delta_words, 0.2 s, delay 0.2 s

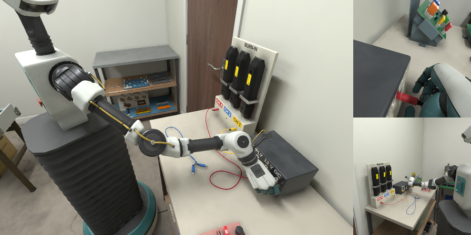R 333 617 381, 45 89 11, 25 0 -97, 13, tips 17 28 106, 17 67 108, 6 44 74, -10 40 65, -22 39 58. Base. Camera 660, -2 59 81, 100 3 0

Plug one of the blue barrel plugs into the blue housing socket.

R left 5 up 6 near 1 ccw 1 tipleft 1 open 1t500499500i500500500m500500500r500500500l501500502 B500500500
